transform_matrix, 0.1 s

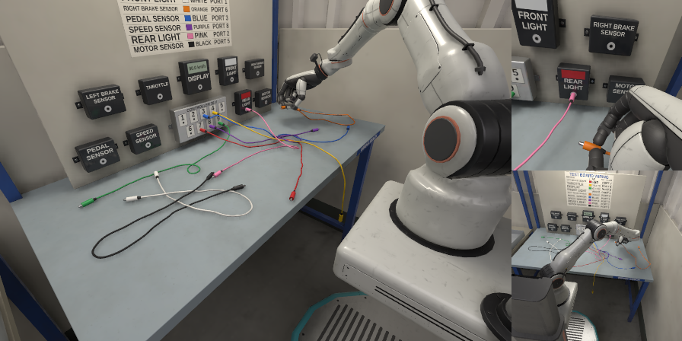R 697 -390 86, 16 46 -87, 96 -26 4, 0, tips 24 52 154, 26 79 156, 9 64 88, -14 60 79, -31 60 72. Base. Camera 85 503 422, 57 -64 -52, -76 -65 -2
matrix: 0.207 0.965 0.161 0.697 0.851 -0.259 0.458 -0.390 0.483 0.043 -0.874 0.086; gripper: 0.000; thumb: 0.024 0.052 0.154; index: 0.026 0.079 0.156; middle: 0.009 0.064 0.088; ring: -0.014 0.060 0.079; little: -0.031 0.060 0.072
base: 0.000 0.000 0.000

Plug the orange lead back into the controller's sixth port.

matrix: 0.303 0.930 0.209 0.697 0.825 -0.366 0.430 -0.368 0.476 0.042 -0.878 0.114; thumb: 0.027 0.065 0.148; index: 0.028 0.067 0.149; middle: 0.009 0.064 0.089; ring: -0.014 0.061 0.079; little: -0.030 0.059 0.072
